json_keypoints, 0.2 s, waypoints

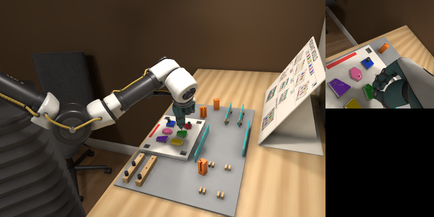R 566 -209 78, 0 0 -100, 50 87 0, 2, tips 16 38 124, 23 53 125, 6 57 125, -10 43 56, -22 41 51. Base. Camera 222 -856 559, 35 80 -49, 89 -45 -10
{"arm": {"points": [565.9, -209.0, 198.1, 560.1, -218.6, 78.1, 571.0, -199.6, 78.0], "thumb": [15.7, 38.3, 123.8], "index": [23.3, 53.5, 125.5], "middle": [5.7, 56.9, 125.3], "ring": [-10.1, 43.2, 55.8], "little": [-21.8, 41.4, 51.2]}, "base": [0.0, 0.0, 0.000]}

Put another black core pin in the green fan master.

{"arm": {"points": [564.3, -209.7, 197.2, 558.8, -215.4, 77.0, 568.8, -198.1, 77.4], "thumb": [16.7, 50.3, 119.8], "index": [21.9, 47.7, 123.4], "middle": [5.5, 49.5, 122.1], "ring": [-10.2, 43.5, 55.6], "little": [-21.4, 41.4, 51.2]}, "base": [0.0, -0.1, 0.000]}
